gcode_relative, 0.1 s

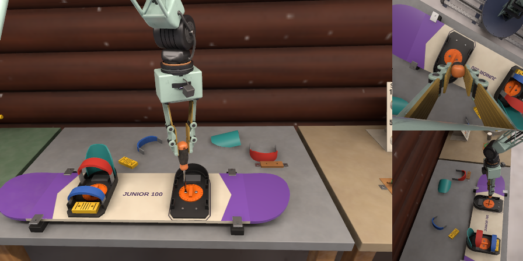R 622 -281 238, -6 0 -100, -33 94 2, 32. Camera -93 -367 717, 86 5 -51, 4 -100 -3

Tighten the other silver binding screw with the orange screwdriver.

G91 G1 X0.6 Y-1.0 Z0.0 A-0.1 B0.5 C-8.9 S16.9
